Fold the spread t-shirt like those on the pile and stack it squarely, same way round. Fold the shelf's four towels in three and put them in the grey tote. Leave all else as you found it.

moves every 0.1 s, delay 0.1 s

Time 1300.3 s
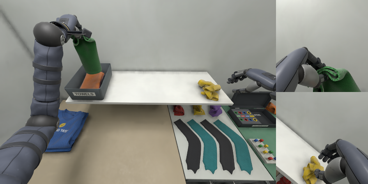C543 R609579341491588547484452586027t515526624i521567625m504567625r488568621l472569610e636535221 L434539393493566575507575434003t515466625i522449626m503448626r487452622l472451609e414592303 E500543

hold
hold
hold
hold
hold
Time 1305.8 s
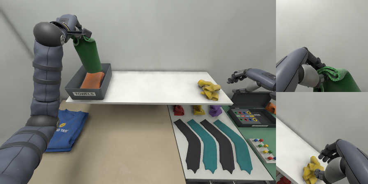C543 R609579342491588547484452586027t515526624i521567625m504567625r488568621l472569610e636535222 L434539393493566575507575434003t515466625i522449626m503448626r487452622l472451609e414592303 E500543

L497501505
L495503508499501500500
L493504511498502500500
L491505514499502500500
L491507516499502500500
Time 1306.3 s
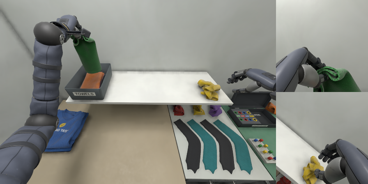C543 R609579342491588547484452586027t515526624i521567625m504567625r488568621l472569610e636535222 L432540396493567574506574434003t515466625i522449626m503448626r487452622l472451609e413591304 E500543

L492508516499502500500
L492508515499502500500
L493508514498502500500
L493509514498502500500
L494510513498502500500
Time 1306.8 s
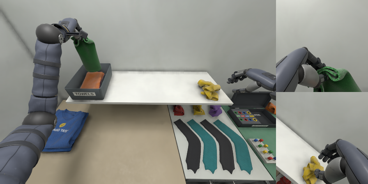C543 R609579342491588547484452586027t515526624i521567625m504567625r488568621l472569610e636535222 L428544404496569573503573432003t515466625i522449626m503448626r487452622l472451609e413589304 E500543

L493513512498502500500
L494514512498502500500
L495515512498501499500
L497512513498501500500
L498509514498501500500
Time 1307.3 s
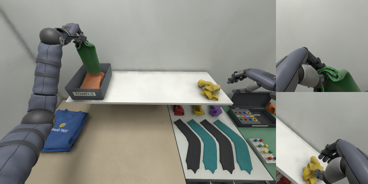C543 R609579342491588547484452586027t515526624i521567625m504567625r488568621l472569610e636535222 L425551412499572570501570428003t515466625i522449626m503448626r487452622l472451609e412589304 E500543

L499505515498501500500
L500502517
L501501519
L501502519500501500500
L500502519
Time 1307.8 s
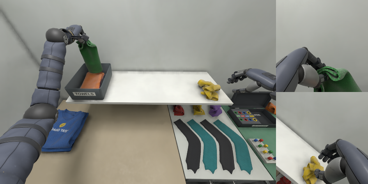C543 R609579342491588547484452586027t515526624i521567625m504567625r488568621l472569610e636535222 L424554420500574568500568426003t515466625i522449626m503448626r487452622l472451609e415584308 E500543

L500501518
L500502516
L500502514
L501501510500501500500
L500500507
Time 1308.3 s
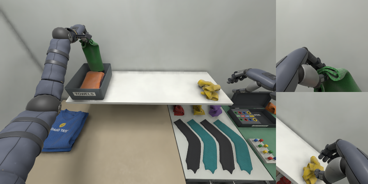C543 R609579342491588547484452586027t515526624i521567625m504567625r488568621l472569610e636535222 L424556431501574568499568426003t515466625i522449626m503448626r487452622l472451609e419577311 E500543

hold
hold
hold
hold
L500500500
